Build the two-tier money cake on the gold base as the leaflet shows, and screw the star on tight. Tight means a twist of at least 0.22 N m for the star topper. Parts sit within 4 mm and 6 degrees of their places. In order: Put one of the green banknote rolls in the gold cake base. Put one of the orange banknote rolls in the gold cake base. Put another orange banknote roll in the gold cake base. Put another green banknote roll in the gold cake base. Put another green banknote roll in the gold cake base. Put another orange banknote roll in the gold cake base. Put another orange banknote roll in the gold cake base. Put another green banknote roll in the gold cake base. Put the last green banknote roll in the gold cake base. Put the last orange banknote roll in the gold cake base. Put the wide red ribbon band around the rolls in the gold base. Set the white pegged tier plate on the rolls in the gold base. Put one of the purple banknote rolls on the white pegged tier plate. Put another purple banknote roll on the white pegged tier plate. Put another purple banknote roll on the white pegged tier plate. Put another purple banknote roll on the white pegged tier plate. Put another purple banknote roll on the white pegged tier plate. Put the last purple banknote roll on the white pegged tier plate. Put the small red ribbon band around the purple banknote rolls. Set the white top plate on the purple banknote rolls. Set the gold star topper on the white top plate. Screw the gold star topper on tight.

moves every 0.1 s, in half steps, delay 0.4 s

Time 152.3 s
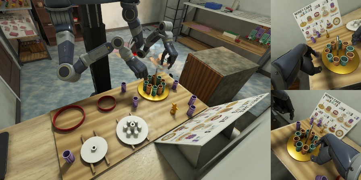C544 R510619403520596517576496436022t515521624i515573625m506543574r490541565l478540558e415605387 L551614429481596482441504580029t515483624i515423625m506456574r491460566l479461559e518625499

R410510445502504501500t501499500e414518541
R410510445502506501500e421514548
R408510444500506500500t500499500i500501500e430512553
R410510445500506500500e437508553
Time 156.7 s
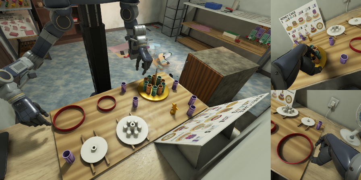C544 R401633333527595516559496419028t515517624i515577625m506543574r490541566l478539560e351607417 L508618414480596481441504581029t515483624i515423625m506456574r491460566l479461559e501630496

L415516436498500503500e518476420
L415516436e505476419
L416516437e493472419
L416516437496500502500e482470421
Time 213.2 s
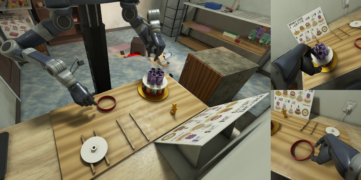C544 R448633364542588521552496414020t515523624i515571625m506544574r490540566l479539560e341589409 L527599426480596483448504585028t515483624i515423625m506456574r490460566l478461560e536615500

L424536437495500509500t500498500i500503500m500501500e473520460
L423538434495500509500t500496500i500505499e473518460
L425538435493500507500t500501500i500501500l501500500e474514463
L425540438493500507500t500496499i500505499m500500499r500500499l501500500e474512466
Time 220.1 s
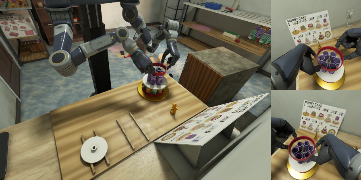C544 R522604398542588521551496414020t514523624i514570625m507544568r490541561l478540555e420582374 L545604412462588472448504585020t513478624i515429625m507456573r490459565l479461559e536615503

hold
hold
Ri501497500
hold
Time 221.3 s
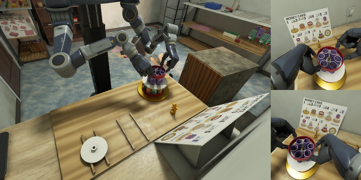C544 R522608398542588521551496414019t514523624i515571625m507544569r490541562l479540556e419585375 L545609412462588472448504585020t513478624i515429625m507456573r490459565l479461559e532617503

R499546502e491516506 L496548500
R498538503r500499501e492514505 L495540501
R498526503 L493526500
R499514502 L496512500
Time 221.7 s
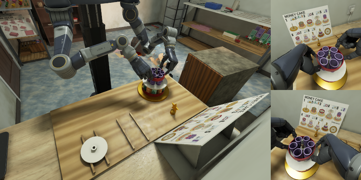C544 R522614397542588521551496414020t514523624i515571625m507543571r490541564l479540558e417588376 L545614412462588472448504585020t513478624i515429625m507456573r490459565l479461559e529619504

Rt501499500i500501500m499500501l500499501 L497504501t502501501i501499500m499500501
R497500501t501497500i500503500r500500501 L499502502t501503501i500497500r500500501
R492500498t501495500i500504500m500500502l500500501 L502500504t501504500i500495500l500500501
R489498495i500504500 L506496506t501503500m500500501
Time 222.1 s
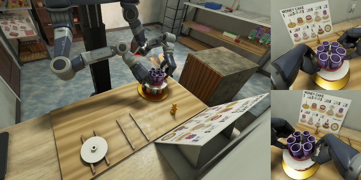C544 R521622398542588521551496414020t514523624i515571625m507543572r490540565l479540558e416591377 L545622412462588472448504585020t513478624i515429625m507456573r490459565l479461559e522623505

R487486494i500502500 L507486507t501502500
R487478494 L509478508
R485484486500498500500 L516480512
R479496473499498502500 L528486519
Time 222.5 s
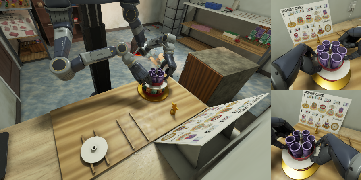C544 R521622397542588521552496414025t515519624i515575625m506543574r490540565l478539559e415592377 L546622412462588472448504586025t514481624i515426626m506456574r490459566l479461559e522623505

R466504451498496503500e451490489 L548488532
R452508433497494505500e433484487 L560484539
R443510421497494505500e424484491 L552484534
R441510417497494505500e424484494 L535490524
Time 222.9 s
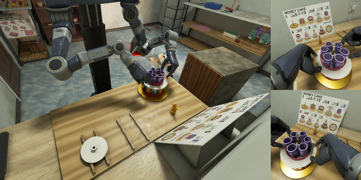C544 R518619394542588521552496415027t515518624i515576625m507543574r490540566l478539559e412591376 L549619414462588472448504586027t515482625i515424626m506456574r490459566l479461560e525621506

R440510414497492505500e429482497 L518494513
R441510412497492505500e434478500
R440510414497494505500e441476501
R440510414495494504500e449478504
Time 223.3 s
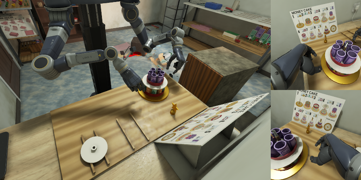C544 R510621382538590521555496417027t515518624i515576625m507543574r490540566l478539559e399589374 L560617421461588472448504586027t515482625i515424626m506456574r490459566l479461560e529618509

R440510414495492504500e456480503
R442510415497492505500e463480503
R441510417497494505500e472484504
R442510415495494504500e479488504
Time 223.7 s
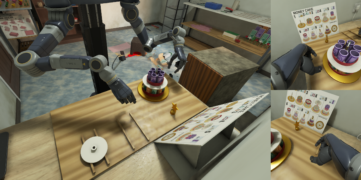C544 R495624360533592521560496420027t515518624i515576625m507543574r490540566l478539559e384584374 L562616422462588472448504586027t515482625i515424626m506456574r490459566l479461560e530617509

R440510414494492506500
R440510414494492506500
R441510417495494504500
R442512418495494504500e508504498
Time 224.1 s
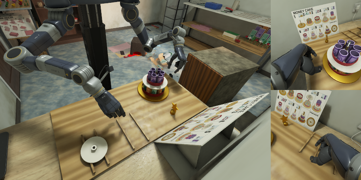C544 R482627341529594520565497424027t515518624i515576625m507543574r490540566l478539559e376580375 L562616422462588472448504586027t515482625i515424626m506456574r490459566l479461560e531617509

R445512422495492504500e516498493
R450508428495492504500
R461506446495496504500
R475504468496498502500
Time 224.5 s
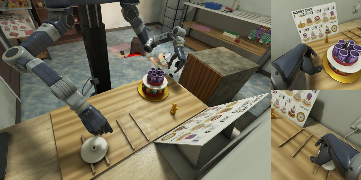C544 R470629322524595518569496427027t515518624i515576625m507543574r490540566l478539559e374580375 L562616422462588472448504585027t515482625i515424626m506456574r490459566l479461560e531617509

R488500486
hold
hold
hold
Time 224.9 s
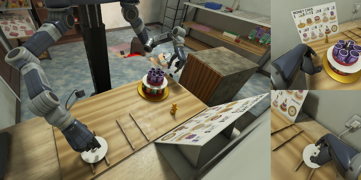C544 R460632308521596517572496430027t515518624i515576625m507543574r490540566l478539559e377580374 L562616422462588472448504585027t515482625i515424626m506456574r490459566l479461560e531617509

hold
R499504502t500503500i500497500
R498510499t501509499i501491499m500500498r500500499l501500499
R499518497t500503500i500497500m500501500r500500501l501500500
R500524496t501510498i501490498m500500498r500500499l500500499
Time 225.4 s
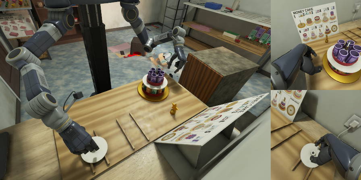C544 R459632306521596516572496431027t515518624i515576625m507543574r490540566l478539559e378580374 L562616422462588472448504586027t515482625i515424626m506456574r490459566l479461560e531617509

R501526498t499500501i499499501m500500501r500500501l500500501
R500524500t500503500i500496499m499500500r499500500
R499516502t500510498i501489497m500500498r500501498l500500498
R499508502t500501500i500497500m500500501r500501500l500499500
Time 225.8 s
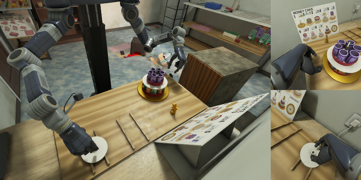C544 R459634306521596516572496431019t515523624i516570625m507543573r490540565l479539559e379581374 L562616422462588472448504586027t515482625i515424626m506456574r490459566l479461560e531617509

R499504502t501507499i501492499m500500499r500500499l500500499
R499504502t501516495i502485495m500500497r500500497l500501498
Rt503523492i504478491m500500497r500500497l501501497
Rt502522492m500500497r500500497
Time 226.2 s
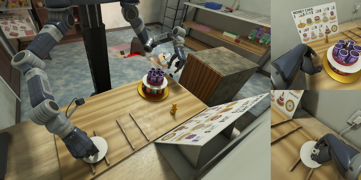C544 R460639305521596516572496431011t515528623i516564624m506543573r490540565l479539559e381584374 L562616422462588472448504586027t515482625i515424626m506456574r490459566l479461560e531617509

Rt502523492i503477491m500500497r500500497l501501498
R499498502i502477490m500500497l500500498
R499490502m500500497r500500497l500500498
R501478503t503523491m500500497r500501497l500500498
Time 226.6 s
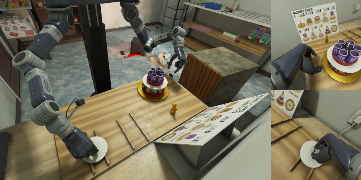C544 R459640305521596516572496431006t516531623i516561624m506543570r490541562l479540556e381584375 L562616422462588472448504586027t515482625i515424626m506456574r490459566l479461560e531617509

R507460511e490476494
R514448523500498500500m500501497l500501498
R529444541500496500500r499501498
R543448559500496500500
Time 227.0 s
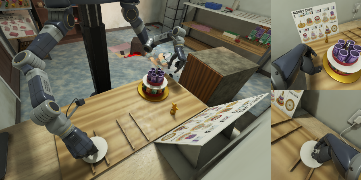C544 R460639305521596516572496431006t515531623i516561624m506543567r490540559l479540554e381584374 L562616422462588472448504586027t515482625i515424626m506456574r490459566l479461560e531617509

R552452572500496500500
R555456578500496500500e495472492
R557456579500496500500e502468489
R559456580500496500500e509470489
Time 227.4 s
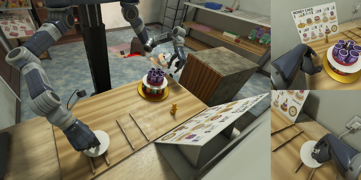C544 R463630310521596516573496432006t516532623i516561624m507544563r490542557l478541552e378579374 L562616422462588472448504586027t515482625i515424626m506456574r490459566l479461560e530617509

R560456579500494500500e520470486
R558456578
R557456579503496499500
R557456579503494499500
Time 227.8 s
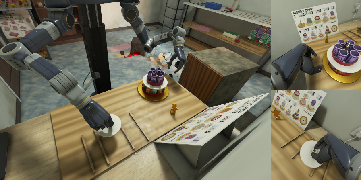C544 R475620326520597517575496434006t516532623i516561624m507544563r490542556l478541551e376573372 L562616422462588472448504585027t515482625i515424626m506456574r490459566l479461560e531617509

R557456579500494500500e542466486
R558456578500496500500e546462486
R558456578500496500500e554470488
R557456579500496500500e562472491
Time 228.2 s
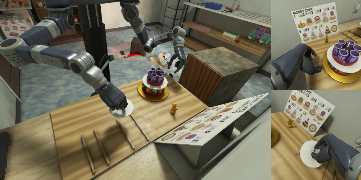C544 R488611343519597518577496436006t516532623i516561624m507544563r490542556l478541551e381567370 L562616422462588472448504586027t515482625i515424626m506456574r490459566l479461560e531617509

R557460579500496500500e562468494
R559466580501494498500e568474497
R559480583e572482502
R559494583500496500500e574488505
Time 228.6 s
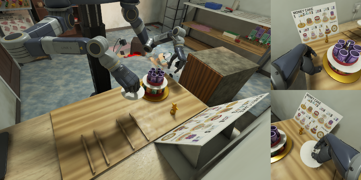C544 R499603358519597518579496439006t516532623i516561624m507544563r490542556l478541551e391560367 L562616422462588472448504585027t515482625i515424626m506456574r490459566l479461560e531617509

R559502583500494500500e578492510
R561506584
R559508580498496499500
R551508573498496499500
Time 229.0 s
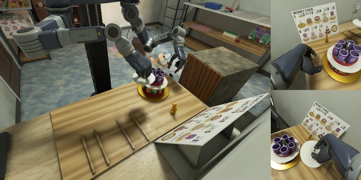C544 R514595378518596519581496442006t516532623i516561624m507544563r490542556l478541551e406554366 L562616422462588472448504586027t515482625i515424626m506456574r490459566l479461560e531617509

R537504555500496500500e550496519
R523502535 Le506498501
R509498515
hold
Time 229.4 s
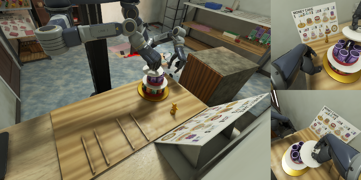C544 R527596396517597519583496445006t516532623i516561624m507544563r490542556l478541551e423553370 L562616422462588472448504586027t515482625i515424626m506456574r490459566l479461560e530617509

hold
R497498501
hold
hold
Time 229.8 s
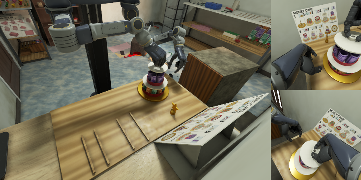C544 R534597405517597520584497446006t516532623i516561624m507544563r490542556l478541551e432552373 L562616422462588472448504586027t515482625i515424626m506456574r490459566l479461560e531617510

hold
hold
hold
hold
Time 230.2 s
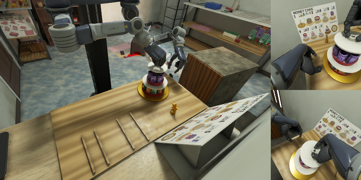C544 R534597405517597520584496446006t516532623i516561624m507544563r490542556l478541551e432552373 L562616422462588472448504586027t515482625i515424626m506456574r490459566l479461560e531617510

R494498499
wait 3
R497500501
R497504498
R497506498
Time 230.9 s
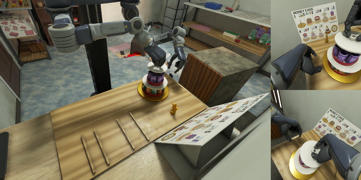C544 R533597404517597520584496446006t516532623i516561624m507544563r490542556l478541551e431552373 L562616422462588472448504585027t515482625i515424626m506456574r490459566l479461560e531617510

R496508500
R497510501
R497510501
R497510501
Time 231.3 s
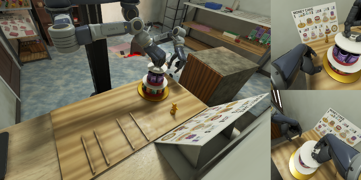C544 R533598404517597520584496446006t516532623i516561624m507544563r490542556l478541551e431553373 L562616422462588472448504586027t515482625i515424626m506456574r490459566l479461560e531617510

R497506501
hold
hold
R497504501
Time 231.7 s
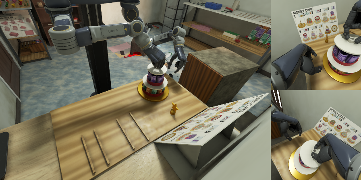C544 R533600404517597520584496446006t516532623i516561624m507544563r490542556l478541551e431554373 L562616422462588472448504586027t515482625i515424626m506456574r490459566l479461560e531617510

R497512501
R497518501
R497520501t501518494i503482493r500501500
R497516501t500506498i501494498
R497508501t500499500i500501500r500499500
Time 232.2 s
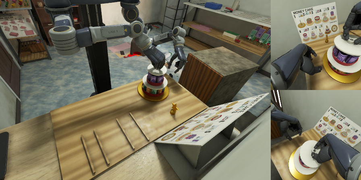C544 R533601404517597520584496446006t516532623i516561624m507544563r490542556l478541551e431555373 L562616422462588472448504585027t515482625i515424626m506456574r490459566l479461560e531617510

R496504500t500498500i500502500r500499500
Rt500497500i500503500
Rt500496500i500504500
Rt499493501i500506501m500499505r500499504l500500503
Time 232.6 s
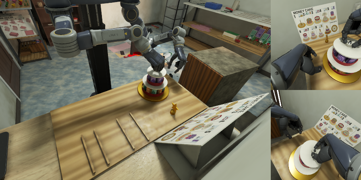C544 R533605404517597520584496446007t516531623i516561624m507544563r490543556l478541551e431557373 L562616422462588472448504585027t515482625i515424626m506456574r490459566l479461560e531617510

Rt498492501i499505501m500500506l500499503
R497498501t497489502i499505501m500500507r500499507l501498506
R496490502t497490501m500500506
R495482501t498491501i500503500m500500502r500500504l500500503 L498498499
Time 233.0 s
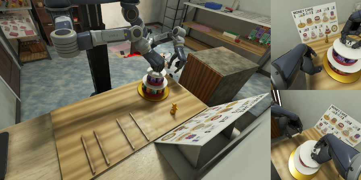C544 R533606404517597520584496446011t517529623i516565624m507544563r490542556l478541551e431558373 L562616422462588472448504586027t515482625i515424626m506456574r490459566l479461560e531617510

R485482498499504497500t499498500m500500502r500500502l500500502 L497494493501494498500
R467486492501510498500t501501500i500502500m500500502r500500502l500500502 L496486484501488498500t500499500i500501500
R439488484500516500500t501503500e457490483 L491478469502480497500
R418492478500520500500t501501500i500502500e441490478 L490470459503472495500t500498500
